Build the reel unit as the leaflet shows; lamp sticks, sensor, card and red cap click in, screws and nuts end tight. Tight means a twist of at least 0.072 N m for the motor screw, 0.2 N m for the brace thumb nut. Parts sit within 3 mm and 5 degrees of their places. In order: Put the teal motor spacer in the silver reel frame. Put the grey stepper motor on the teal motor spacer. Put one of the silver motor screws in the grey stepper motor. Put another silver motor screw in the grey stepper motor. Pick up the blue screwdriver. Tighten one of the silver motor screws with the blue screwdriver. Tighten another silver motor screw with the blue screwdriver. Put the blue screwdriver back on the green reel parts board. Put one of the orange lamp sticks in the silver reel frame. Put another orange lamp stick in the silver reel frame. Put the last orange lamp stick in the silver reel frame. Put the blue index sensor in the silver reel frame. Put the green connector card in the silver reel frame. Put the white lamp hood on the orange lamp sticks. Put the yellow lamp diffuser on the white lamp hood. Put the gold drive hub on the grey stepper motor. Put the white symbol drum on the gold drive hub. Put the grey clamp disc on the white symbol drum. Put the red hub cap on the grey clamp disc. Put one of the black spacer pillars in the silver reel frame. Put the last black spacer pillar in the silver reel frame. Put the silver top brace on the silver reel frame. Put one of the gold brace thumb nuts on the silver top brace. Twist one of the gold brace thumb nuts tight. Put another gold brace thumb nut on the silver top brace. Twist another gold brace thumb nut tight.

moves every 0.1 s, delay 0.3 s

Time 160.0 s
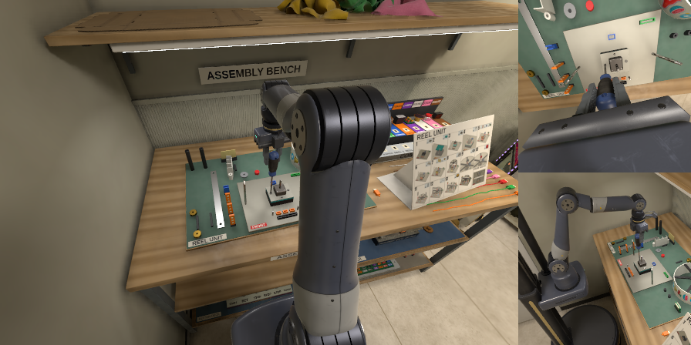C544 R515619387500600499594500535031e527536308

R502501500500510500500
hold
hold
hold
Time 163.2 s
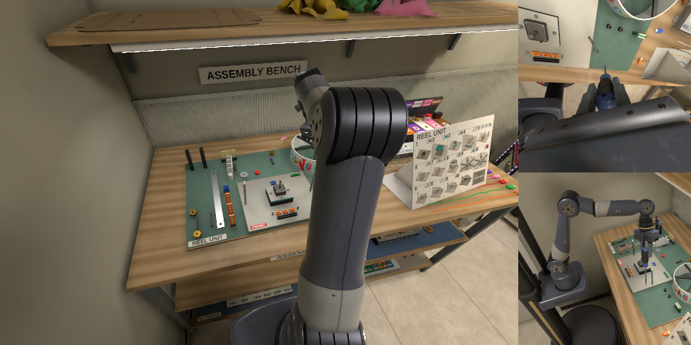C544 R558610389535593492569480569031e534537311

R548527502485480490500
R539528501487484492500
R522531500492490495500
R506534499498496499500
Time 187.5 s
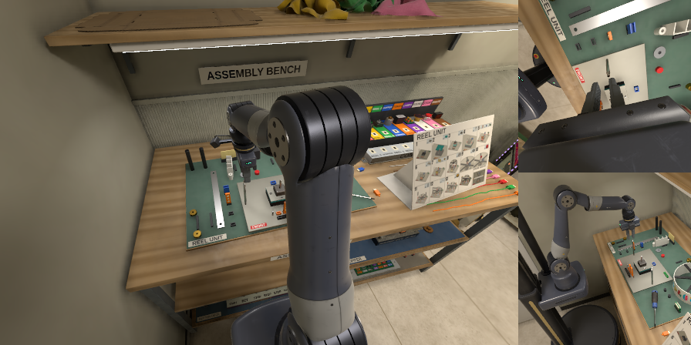C544 R490628377501600500476500597019e518536305

R497540501
R500528499
R502513499
hold
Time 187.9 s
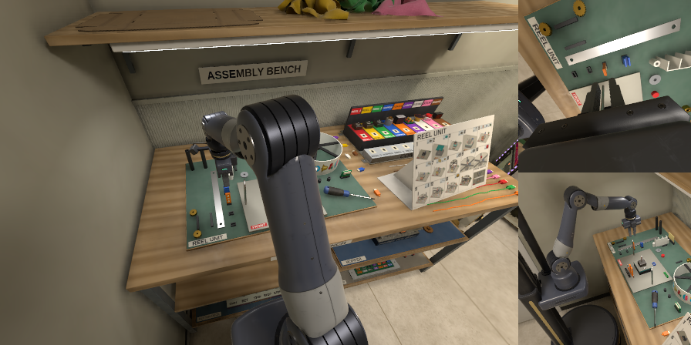C544 R474641381501600499476501597019e509543315

hold
hold
R501507499500501500500
R501515499
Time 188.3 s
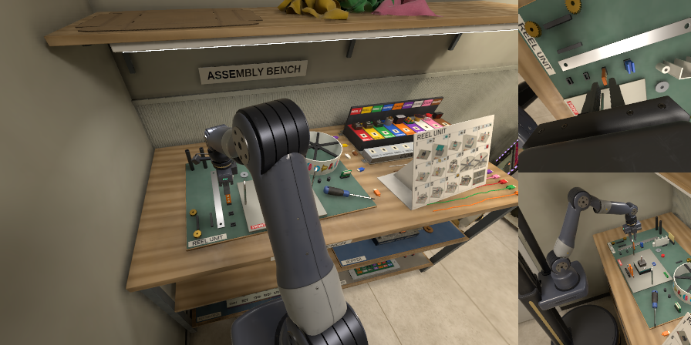C544 R474649381500600500476501597019e507546318

R501519499500501500500
R501518499
R501514499
R501509499
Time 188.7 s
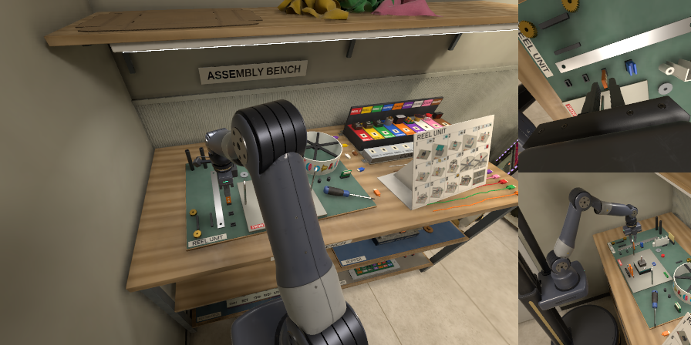C544 R474653381500600500477501597019e507547319

R501504499
hold
hold
R501499500500500500481
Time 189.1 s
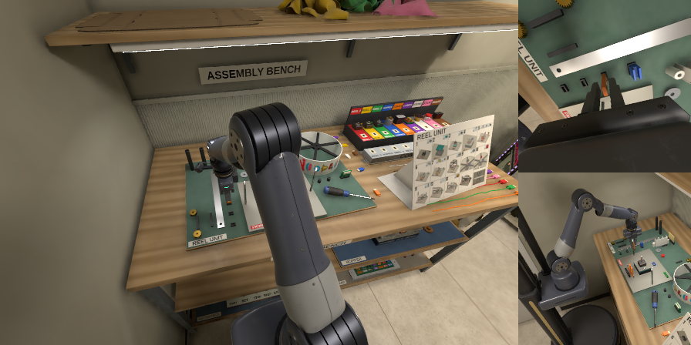C544 R474658381500600500477501597019e505549321

hold
hold
hold
hold
hold
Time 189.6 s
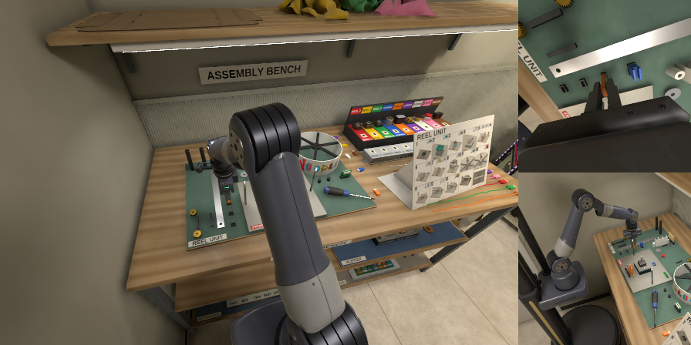C544 R474659381500600499477501597007e505549321

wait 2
R501489499
R503478497
R512472490
R524475480
R537482469
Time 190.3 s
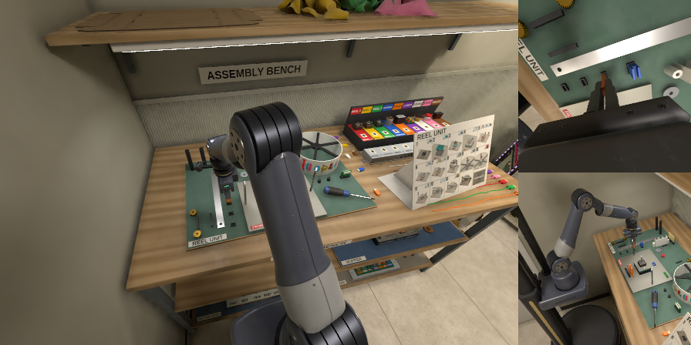C544 R474656381500600500477500597006e506548321

R546490463
R550493463
R552493469500499500500
R556493486
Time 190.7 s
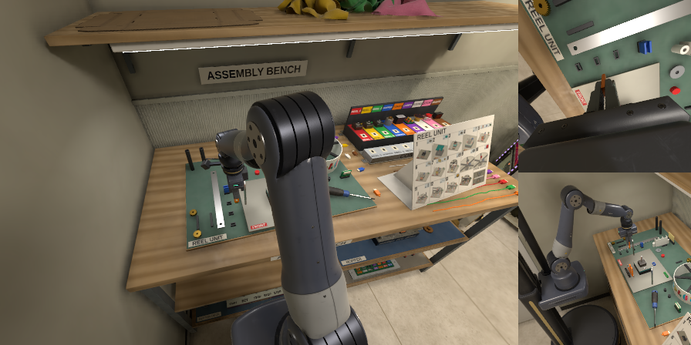C544 R486647371500600500477500597006e513540311

R557494504
R551502515
R539511517500499499500
R522518512
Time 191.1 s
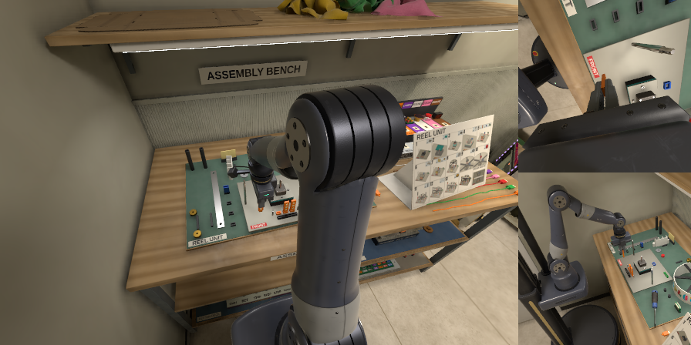C544 R508644362499600500476500597006e524533299

R508520504
R501514500
hold
hold
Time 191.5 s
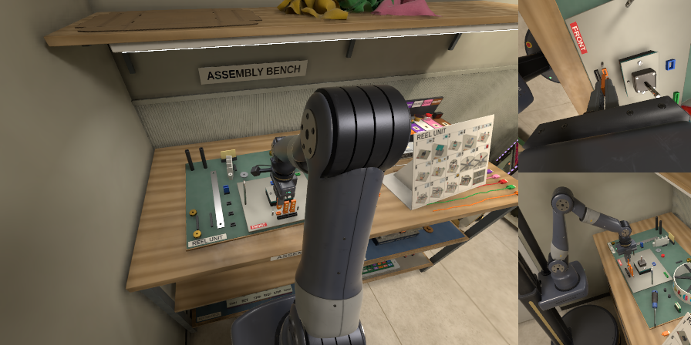C544 R522648366500600500475500597006e529534303

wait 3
R499499500
hold
R500500500
hold
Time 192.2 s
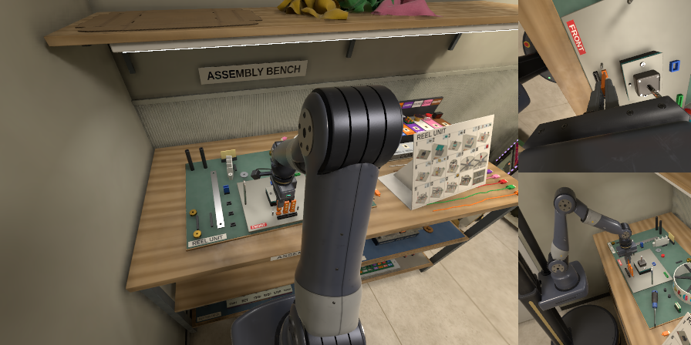C544 R522652367500600500475500597006e529535306

hold
R501502500
R501505500
R501506500
R501506499
R501505499
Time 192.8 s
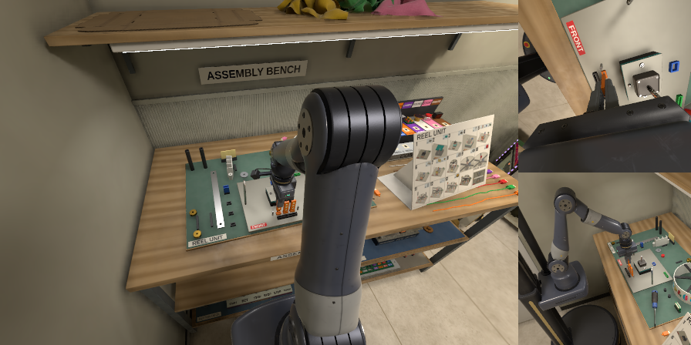C544 R522652367500600500475500597006e528535306

R500505500
R500506500
R500507500
hold
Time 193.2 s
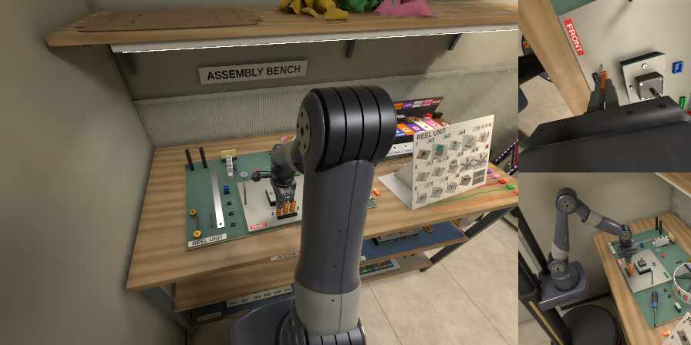C544 R522655367500600500475500597006e528536308

hold
R500501500
R500500500
R500499500
